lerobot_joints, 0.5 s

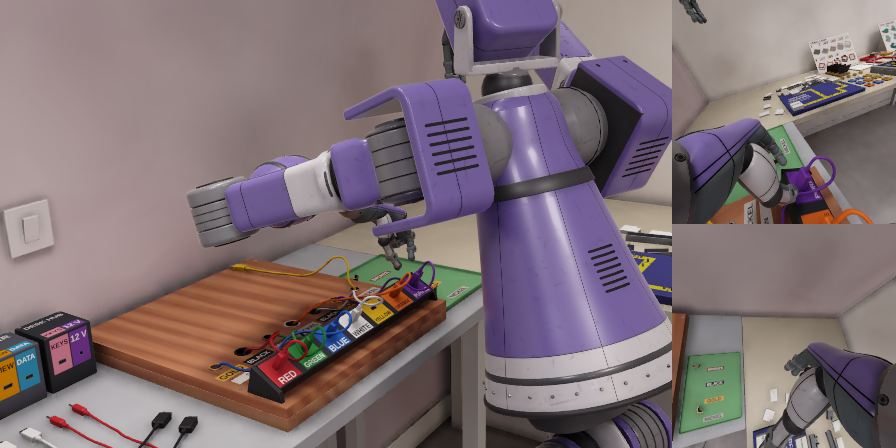R joints 135 27 -98 18 -87 105 -171, 562 -368 437, -44 18 -88, 83 -29 -47, 96, tips 15 -12 123, 21 106 124, 4 106 125, -13 107 122. L joints 87 31 -85 103 94 -49 -3, 385 -67 127, -32 -16 -94, -32 95 -6, 17, tips 15 -24 124, 15 -69 125, 7 -43 74, -10 -40 66. Torso joints 490. Base. Camera -771 824 645, 80 -52 -29, -55 -83 -5
{"right_j1.pos": 134.9, "right_j2.pos": 27.1, "right_j3.pos": -98.4, "right_j4.pos": 17.5, "right_j5.pos": -87.1, "right_j6.pos": 105.2, "right_j7.pos": -170.6, "right_grip.pos": 100, "right_thumb_x.pos": 15.0, "right_thumb_y.pos": -12.1, "right_thumb_z.pos": 123.0, "right_index_x.pos": 21.1, "right_index_y.pos": 105.7, "right_index_z.pos": 124.2, "right_middle_x.pos": 4.0, "right_middle_y.pos": 106.3, "right_middle_z.pos": 125.3, "right_ring_x.pos": -12.5, "right_ring_y.pos": 106.7, "right_ring_z.pos": 121.6, "left_j1.pos": 87.3, "left_j2.pos": 31.4, "left_j3.pos": -84.6, "left_j4.pos": 102.9, "left_j5.pos": 93.8, "left_j6.pos": -48.8, "left_j7.pos": -2.5, "left_grip.pos": 18, "left_thumb_x.pos": 14.7, "left_thumb_y.pos": -24.0, "left_thumb_z.pos": 124.3, "left_index_x.pos": 15.0, "left_index_y.pos": -69.5, "left_index_z.pos": 125.2, "left_middle_x.pos": 6.6, "left_middle_y.pos": -43.3, "left_middle_z.pos": 73.9, "left_ring_x.pos": -9.8, "left_ring_y.pos": -40.3, "left_ring_z.pos": 66.0, "t1.pos": 490.3, "forward.pos": 0.0, "left.pos": 0.0, "turn_left.pos": 0.0}

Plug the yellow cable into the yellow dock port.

{"right_j1.pos": 134.9, "right_j2.pos": 27.0, "right_j3.pos": -98.4, "right_j4.pos": 17.3, "right_j5.pos": -87.1, "right_j6.pos": 105.2, "right_j7.pos": -170.7, "right_grip.pos": 100, "right_thumb_x.pos": 14.9, "right_thumb_y.pos": -12.0, "right_thumb_z.pos": 123.1, "right_index_x.pos": 21.1, "right_index_y.pos": 105.6, "right_index_z.pos": 124.3, "right_middle_x.pos": 3.9, "right_middle_y.pos": 106.3, "right_middle_z.pos": 125.3, "right_ring_x.pos": -12.6, "right_ring_y.pos": 106.7, "right_ring_z.pos": 121.6, "left_j1.pos": 96.3, "left_j2.pos": 32.8, "left_j3.pos": -83.1, "left_j4.pos": 101.6, "left_j5.pos": 91.8, "left_j6.pos": -53.3, "left_j7.pos": -1.6, "left_grip.pos": 15, "left_thumb_x.pos": 15.3, "left_thumb_y.pos": -25.8, "left_thumb_z.pos": 124.9, "left_index_x.pos": 15.6, "left_index_y.pos": -67.7, "left_index_z.pos": 125.8, "left_middle_x.pos": 6.6, "left_middle_y.pos": -43.4, "left_middle_z.pos": 74.0, "left_ring_x.pos": -9.8, "left_ring_y.pos": -40.4, "left_ring_z.pos": 65.8, "t1.pos": 490.0, "forward.pos": 0.0, "left.pos": 0.0, "turn_left.pos": 0.0}
